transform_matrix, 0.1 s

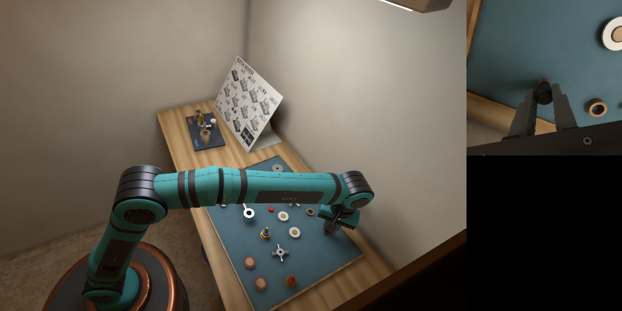R 724 -490 48, 0 0 -100, -38 92 0, 20. Camera 214 -563 825, 46 51 -73, 74 -67 0
matrix: -0.923 -0.384 0.001 0.724 -0.384 0.923 0.000 -0.490 -0.001 -0.001 -1.000 0.048; gripper: 0.020

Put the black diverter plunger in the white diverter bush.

matrix: -0.923 -0.384 0.002 0.724 -0.384 0.923 -0.001 -0.489 -0.002 -0.001 -1.000 0.065; gripper: 0.010
